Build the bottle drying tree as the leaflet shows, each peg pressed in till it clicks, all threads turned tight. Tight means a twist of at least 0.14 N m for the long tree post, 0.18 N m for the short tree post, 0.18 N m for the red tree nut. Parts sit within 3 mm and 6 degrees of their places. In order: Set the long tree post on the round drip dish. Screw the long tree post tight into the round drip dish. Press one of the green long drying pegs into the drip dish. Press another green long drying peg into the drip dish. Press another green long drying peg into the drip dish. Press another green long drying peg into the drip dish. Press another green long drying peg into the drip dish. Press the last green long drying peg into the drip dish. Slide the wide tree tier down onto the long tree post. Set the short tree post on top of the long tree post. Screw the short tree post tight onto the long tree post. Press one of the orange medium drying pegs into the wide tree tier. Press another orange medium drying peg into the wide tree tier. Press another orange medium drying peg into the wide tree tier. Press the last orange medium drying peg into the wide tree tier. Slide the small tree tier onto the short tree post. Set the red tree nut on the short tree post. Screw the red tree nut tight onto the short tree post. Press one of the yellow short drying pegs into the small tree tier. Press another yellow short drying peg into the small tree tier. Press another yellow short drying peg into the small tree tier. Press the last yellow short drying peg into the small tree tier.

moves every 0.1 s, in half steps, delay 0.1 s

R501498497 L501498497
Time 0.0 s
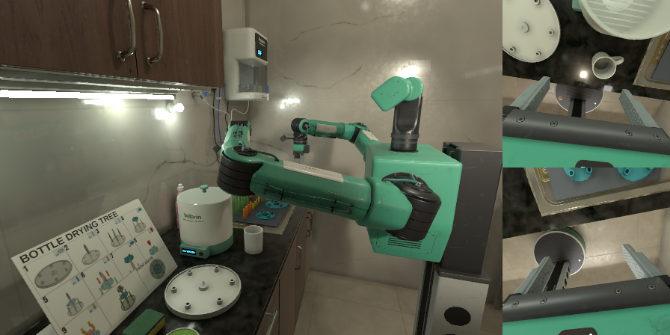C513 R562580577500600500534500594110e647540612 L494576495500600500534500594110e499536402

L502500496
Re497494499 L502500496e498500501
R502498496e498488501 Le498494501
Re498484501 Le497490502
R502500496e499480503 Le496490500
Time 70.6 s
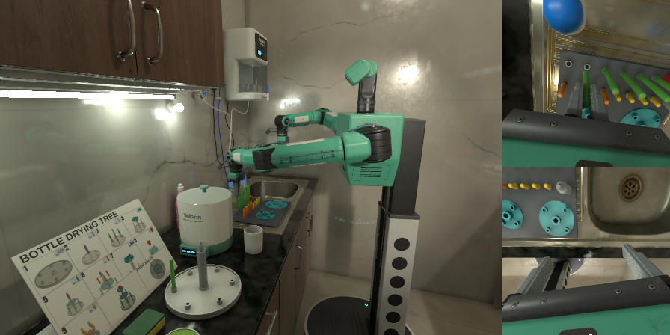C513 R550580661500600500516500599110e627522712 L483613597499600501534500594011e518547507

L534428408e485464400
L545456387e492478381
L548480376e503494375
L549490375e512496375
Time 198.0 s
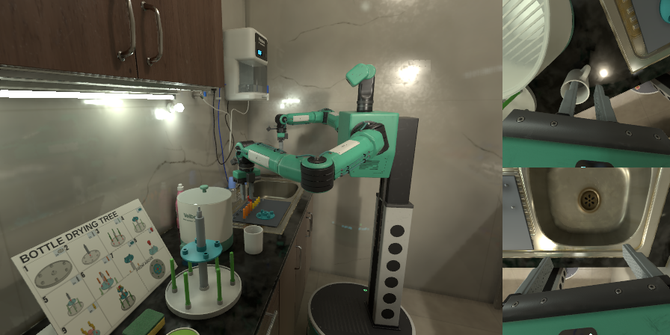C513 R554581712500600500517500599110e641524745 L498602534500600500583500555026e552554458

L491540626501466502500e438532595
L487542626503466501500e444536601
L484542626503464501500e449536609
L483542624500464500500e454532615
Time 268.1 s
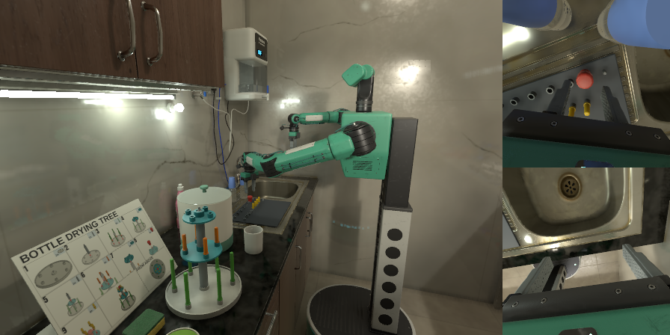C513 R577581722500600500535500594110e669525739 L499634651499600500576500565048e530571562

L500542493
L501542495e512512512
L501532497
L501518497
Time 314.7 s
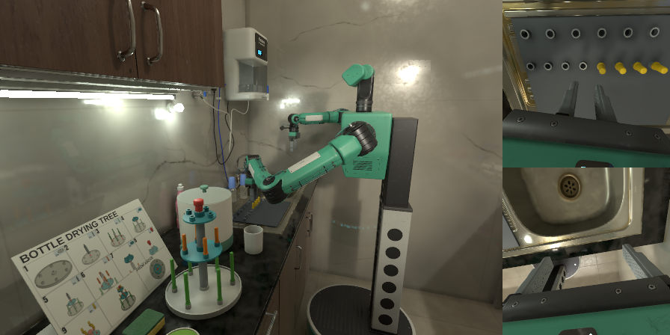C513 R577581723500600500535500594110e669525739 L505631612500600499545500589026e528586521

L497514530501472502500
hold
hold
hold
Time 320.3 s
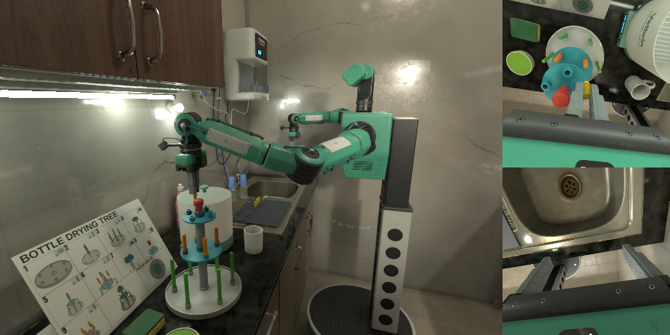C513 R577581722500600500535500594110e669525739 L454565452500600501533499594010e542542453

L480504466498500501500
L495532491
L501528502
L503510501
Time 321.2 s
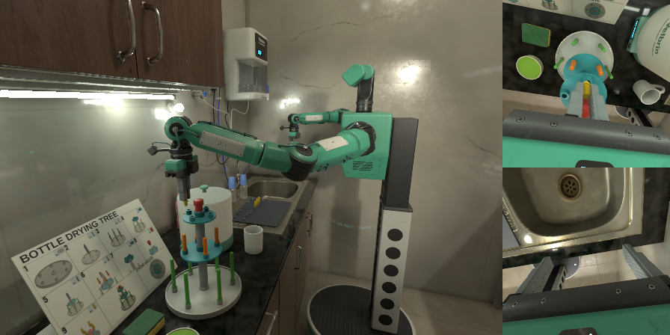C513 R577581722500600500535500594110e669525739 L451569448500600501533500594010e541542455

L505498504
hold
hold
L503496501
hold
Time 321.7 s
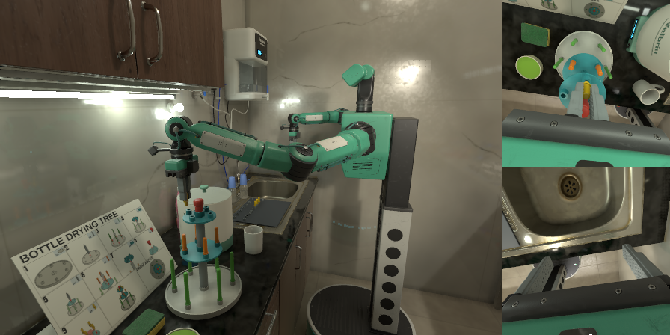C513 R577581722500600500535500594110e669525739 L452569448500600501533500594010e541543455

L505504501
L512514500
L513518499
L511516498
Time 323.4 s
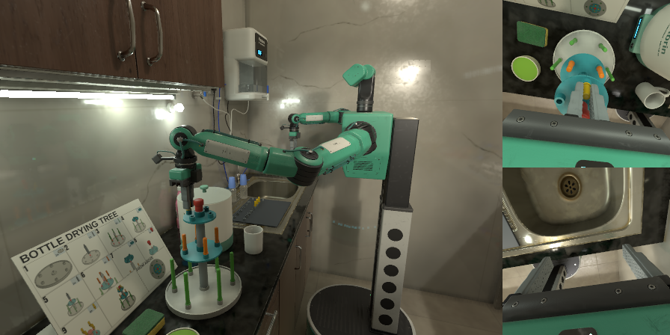C513 R577581723500600500535500594110e668525739 L453576448498600500533501594010e544546452

L502520499
L502512499
L502502499
L502496499
L503494501
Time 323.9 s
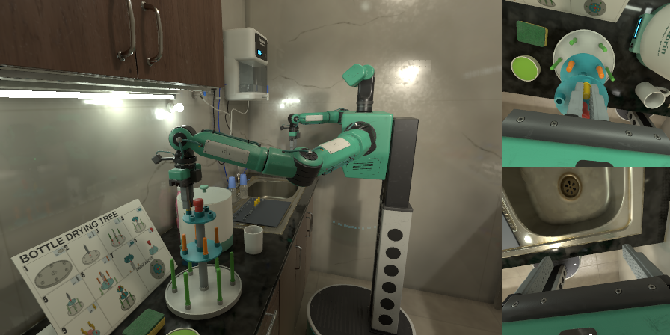C513 R577581722500600500535500594110e668525739 L453576448499600500533500594010e544546452

hold
hold
L504494500500500500513
hold
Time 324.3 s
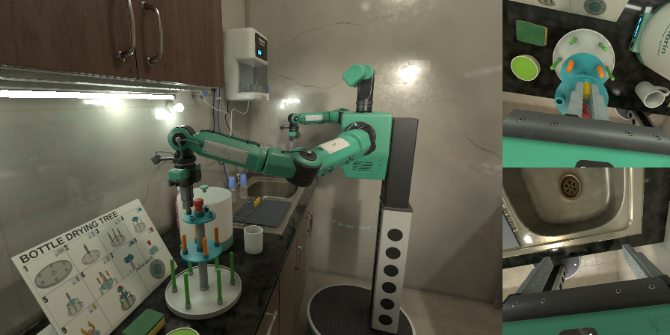C513 R577580722500600500535500594110e669525739 L453576448500600500533500594016e544546452

hold
L503498501
L503496501
L503476501
L504452502
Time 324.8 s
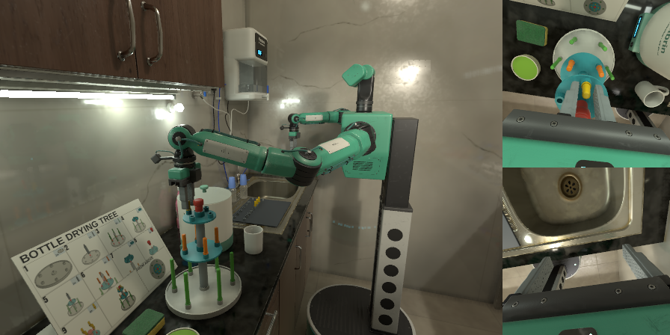C513 R577581722500600500535500594110e669525739 L453575448500600500533500594023e543545453

L511436514
L522438533500500500503
L540472564
L556512590e538518466
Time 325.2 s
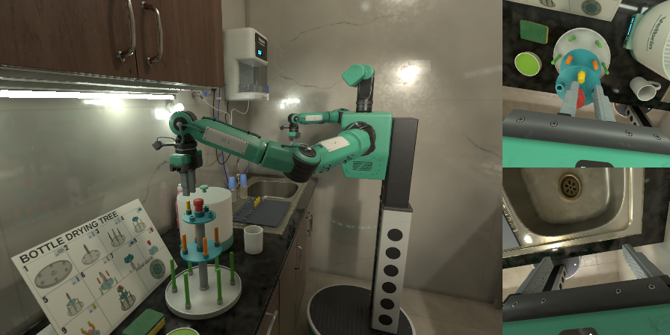C513 R577581722500600500535500594110e669525739 L456563453499600501533500594026e545544451

L565536601500500500500
L567544605
L566546607
L565544606
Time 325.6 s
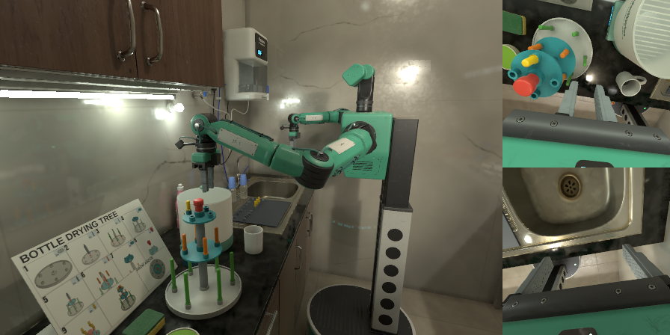C513 R577580722500600500535500594110e669525739 L469571475499600500533501594026e553548444

L565544606
L565546606
L563546607
L560546609
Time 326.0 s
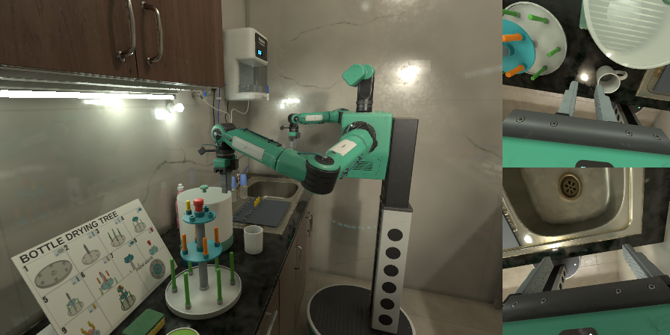C513 R577581722500600500535500594110e669524739 L483581498499600500533501594026e555551443

L555546609
L552546611e468534536
L546548612e461538544
L541546613
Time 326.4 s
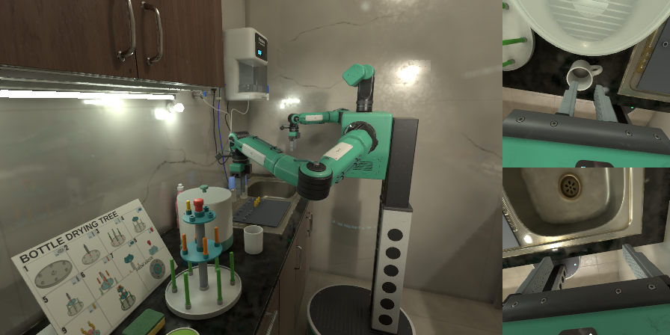C513 R577581722500600500535500594110e669524739 L494591521499600500533500594026e549559450

L538546615
L533546615
L529548615e450530576
L524548616e450524581
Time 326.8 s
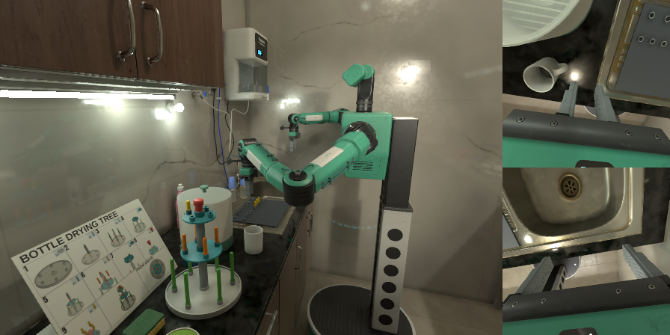C513 R577581722500600500535500594110e669525739 L502601547500600500533500594026e539568466

L519546614e455534592
L514546615
L508546616
L507546617
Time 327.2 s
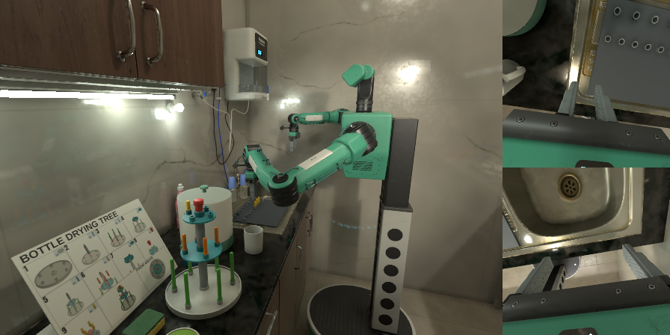C513 R577581722500600500535500594110e669525739 L505612572500600500533500594026e530576487

L505546618
L504546616
L504548616
L503546615
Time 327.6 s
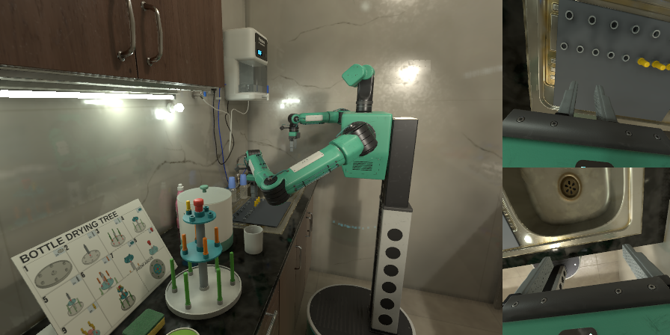C513 R577581722500600500535500594110e669525739 L506622598500600500533500594026e527583511

L501542604e498508603
L501536588
L501526564501500502500
L501516541
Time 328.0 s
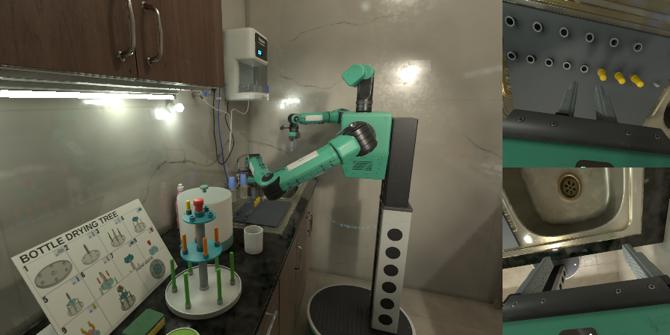C513 R577581723500600500535500594110e669525739 L507631620500600500533500594026e528585530

L500506519
hold
hold
hold
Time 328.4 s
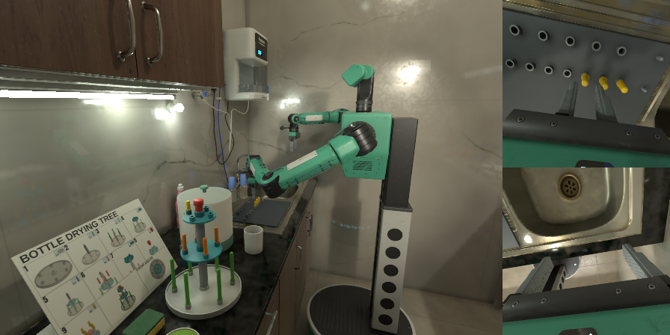C513 R577581722500600500535500594110e669525739 L507633624499600500533500594026e528585533

L501498497
L500498496
hold
L500498496
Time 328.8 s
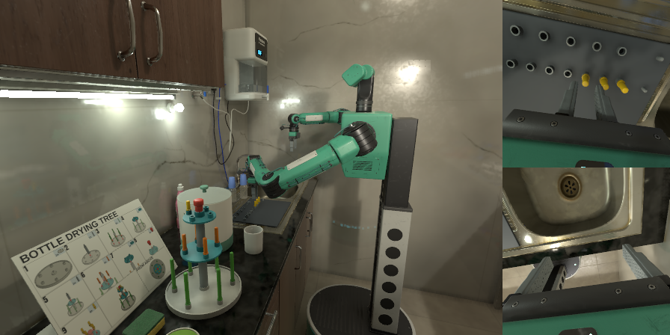C513 R577581722500600500535500594110e669525739 L507633624499600500533500594026e528585533

hold
hold
hold
L502520496
L504540495
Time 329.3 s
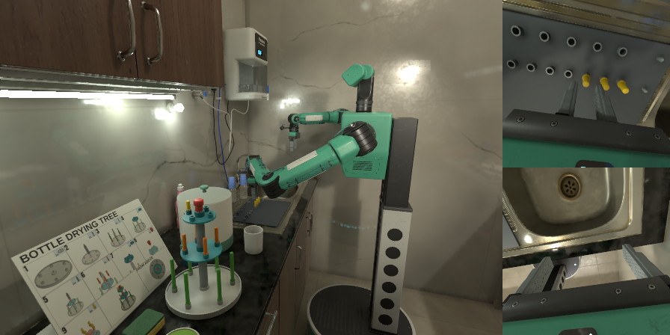C513 R577581722500600500535500594110e669525739 L506634624499600500533500594026e528586533

L505546497
L503538498
L503522498
hold
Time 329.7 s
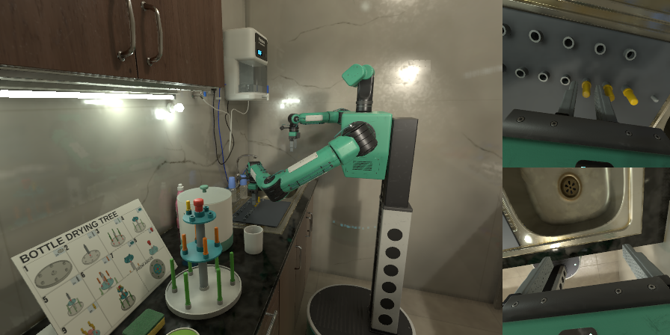C513 R577581722500600500535500594110e669525739 L507643624499600500533500594026e530589533

hold
L501498497500500500473
hold
hold
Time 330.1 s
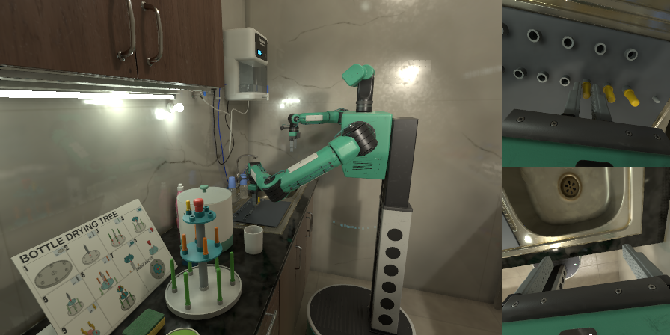C513 R577581722500600500535500594110e669525739 L507643624499600500533500594011e530589533

hold
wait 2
L501478497501494502500
L501456497501488502500
L501436490500484500500
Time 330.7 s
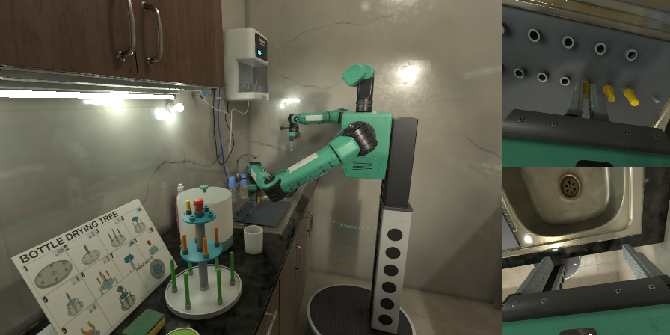C513 R577581722500600500535500594110e669525739 L507640624499600500530500595010e530588532

L502426476500484500500e484476481
L502426441500484500500e484476449
L502434406500484500500
L502442385501484497500
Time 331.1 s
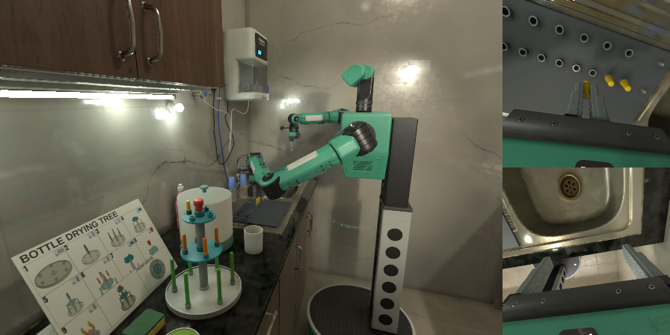C513 R577581723500600500535500594110e669524739 L507625615498600500519500598010e527584521

L502448378501484497500e492464388
L504452377499484498500e494454385
L502452378500484500500e502446385
L502454378499484498500e512444386
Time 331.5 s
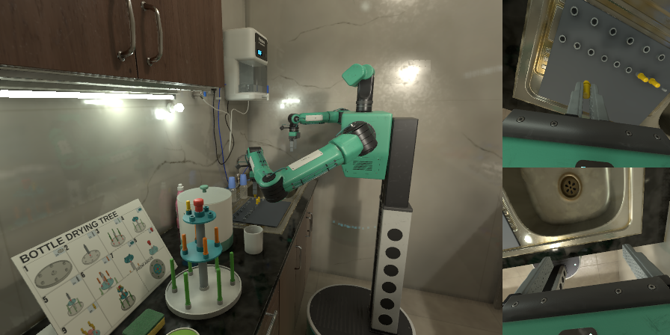C513 R577581722500600500535500594110e669525739 L507614590499600501507499600010e526575496

L502452378499484498500e523450389
L501452376499484498500
L498454375499484498500
L492454377500484500500
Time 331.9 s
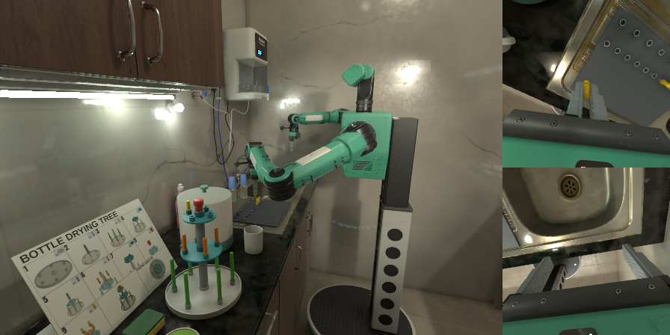C513 R577581722500600500535500594110e669525739 L507604564499600501494499600010e533566472

L489454379500484500500
L484452379500484500500
L481452381500486500500
L475452383499484498500
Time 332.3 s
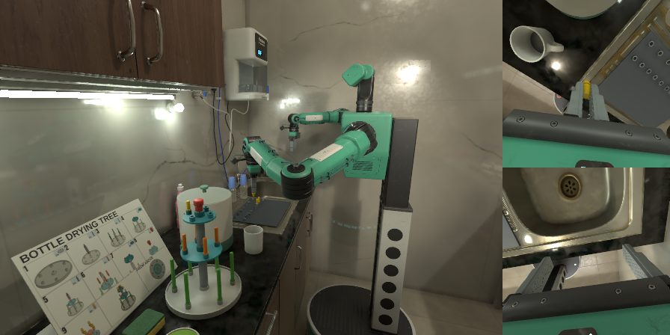C513 R577581722500600500535500594110e669525739 L503594538499600501483499598010e546556452

L471454385497484499500
L467454385498484501500
L465454386500484500500
L460454386500484500500
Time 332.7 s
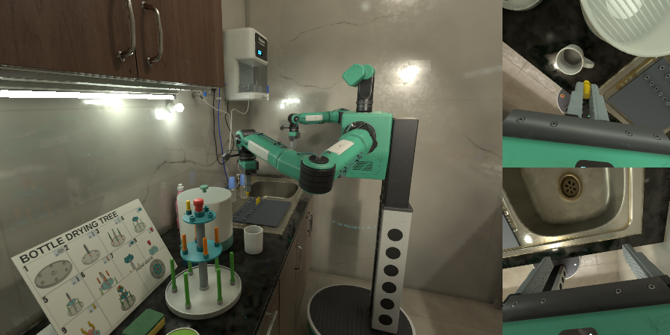C513 R577581722500600500535500594110e669525739 L496584512499600501471499596010e557547441

L456454387498484501500
L451454390498484501500
L448456393500484500500e506482494
L446458393500484500500
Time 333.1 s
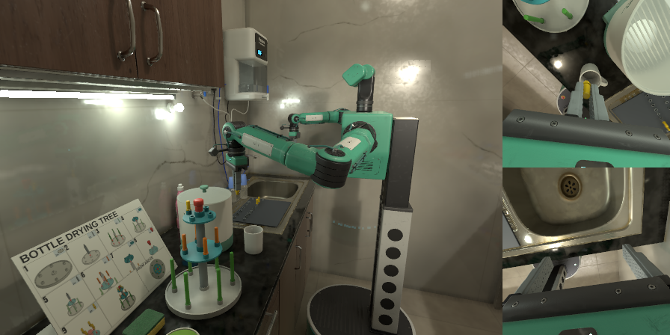C513 R577581722500600500535500594110e669525739 L486574488500600501460499592010e562542437

L446456393498484501500
L446456393498484501500
L444456394498484501500
L444456394498484501500
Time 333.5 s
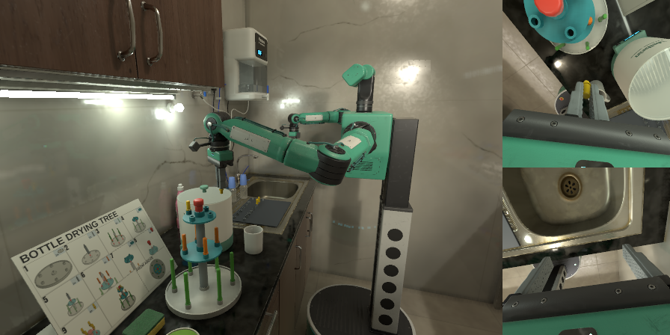C513 R577581722500600500535500594110e669525739 L474565465500600502449499586010e558541440

L445458395497486502500
L445462395497484502500
L446474402498484501500
L464510431498484501500
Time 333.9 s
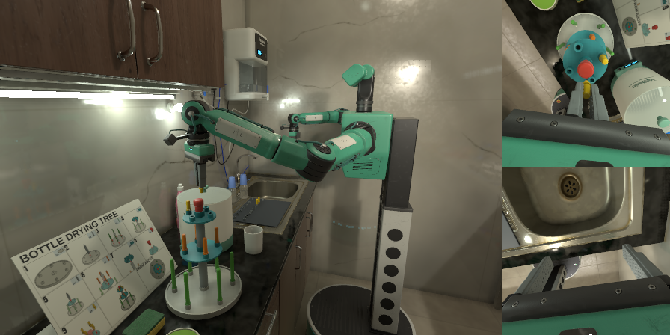C513 R577581722500600500535500594110e669525739 L462557441500600502439498579010e546538449

L481546465497484502500e487502510
L494558485497484502500e504514495
L500550496498486501500
L503530501500492500500
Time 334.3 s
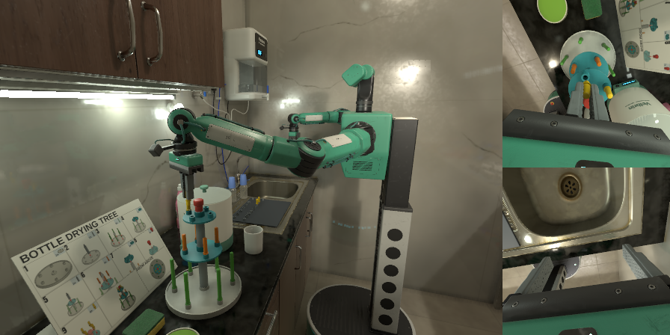C513 R577580722500600500535500594110e669525739 L457566434499600501430499572010e546540449

hold
hold
L502496503
hold
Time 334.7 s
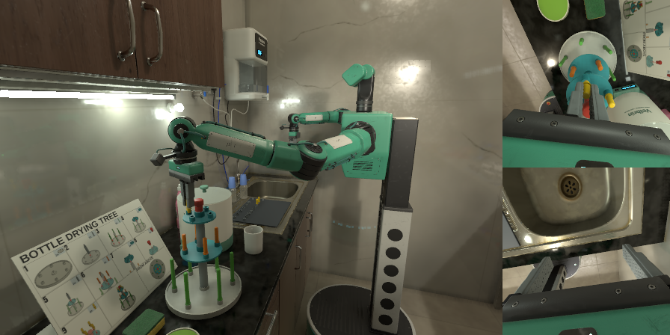C513 R577581722500600500535500594110e669525739 L457569434499600501429499570010e546540449

hold
L504498502
L505496504
L505496504
hold
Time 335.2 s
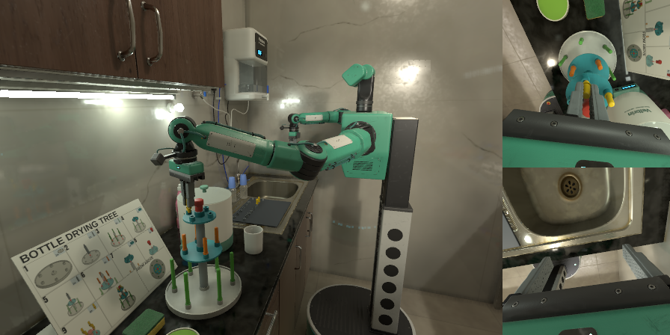C513 R577581722500600500535500594110e669525739 L457569434499600501429499570010e547540449

hold
L503498501
L504502502
L509512507498500501500
L511520507
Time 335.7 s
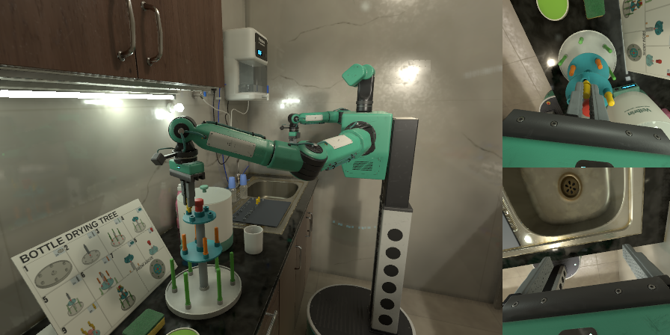C513 R577581722500600500535500594110e669525739 L458570435499600501429499570010e548541448

L511520503
L505516501
L501514502
L503512501
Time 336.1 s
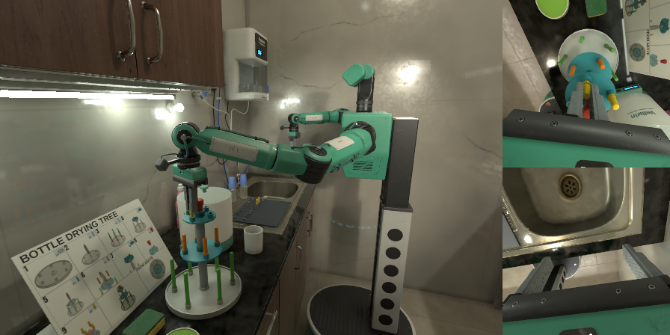C513 R577580722500600500535500594110e669525739 L459574436499600500429499570010e549543447

hold
hold
L502514499
L503524501
